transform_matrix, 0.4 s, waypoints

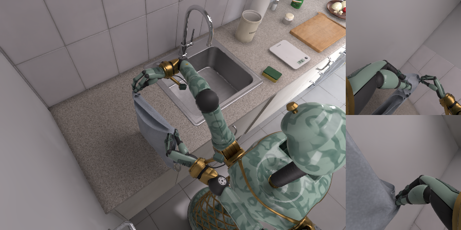R 248 -521 1253, 82 -9 -56, 56 -7 83, 0, tips 13 33 106, 19 42 106, 3 40 106. L 248 -302 1265, -45 -89 -3, -90 45 1, 0, tips 14 -34 106, 17 -46 107, 4 -42 107. Camera 453 -81 1867, -35 -39 -85, -80 60 5
right matrix: 0.108 0.558 0.823 0.248 0.994 -0.065 -0.086 -0.521 0.006 0.827 -0.562 1.253; gripper: 0.000; thumb: 0.013 0.033 0.106; index: 0.019 0.042 0.106; middle: 0.003 0.040 0.106
left matrix: -0.005 -0.895 -0.446 0.248 -0.029 0.446 -0.895 -0.302 1.000 0.008 -0.028 1.265; gripper: 0.000; thumb: 0.014 -0.034 0.106; index: 0.017 -0.046 0.107; middle: 0.004 -0.042 0.107

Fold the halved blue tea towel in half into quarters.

right matrix: 0.100 0.581 0.808 0.233 0.995 -0.057 -0.082 -0.523 -0.002 0.812 -0.583 1.245; thumb: 0.014 0.052 0.100; index: 0.017 0.032 0.102; middle: 0.004 0.036 0.103
left matrix: -0.003 -0.876 -0.482 0.220 -0.076 0.481 -0.874 -0.305 0.997 0.034 -0.068 1.256; thumb: 0.014 -0.052 0.100; index: 0.017 -0.035 0.103; middle: 0.004 -0.035 0.104
